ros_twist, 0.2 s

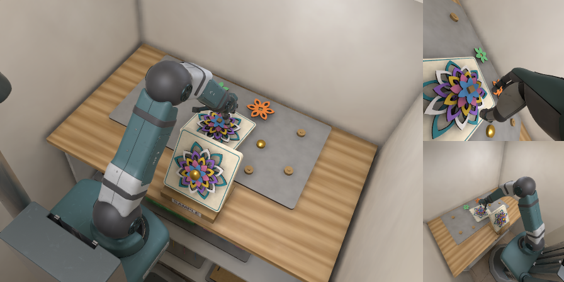R 633 -8 109, 8 -22 -97, 96 28 1, 31, tips 15 15 125, 15 79 126, 7 43 74. Base. Camera -218 -365 1209, 53 26 -81, 52 -85 7

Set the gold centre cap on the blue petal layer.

twist: {linear: {x: 0.030, y: -0.153, z: -0.011}, angular: {x: 0.28, y: 0.06, z: -0.64}}
gripper: {position: 0.031}
thumb: {thumb_x: 0.000, thumb_y: 0.000, thumb_z: 0.000}
index: {index_x: 0.000, index_y: 0.000, index_z: 0.000}
middle: {middle_x: 0.000, middle_y: 0.000, middle_z: 0.000}
cmd_vel: {linear: {x: 0.000, y: 0.000}, angular: {z: 0.00}}
